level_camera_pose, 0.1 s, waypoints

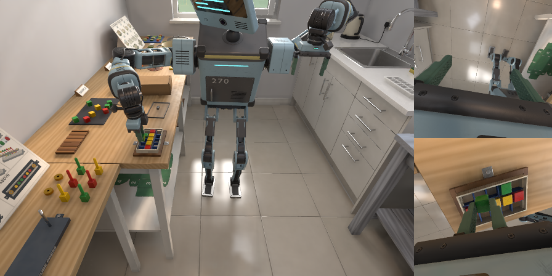R -281 599 814, -1 98 21, 1 -21 98, 24. L 433 376 973, 0 100 0, -100 0 6, 110. Base. Camera 675, 0 60 80, 100 -1 0
R430650454499598521501479598024 L608594493500600500400500506110 B500500500

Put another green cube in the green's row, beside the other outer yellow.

R430651454500598520501480598023
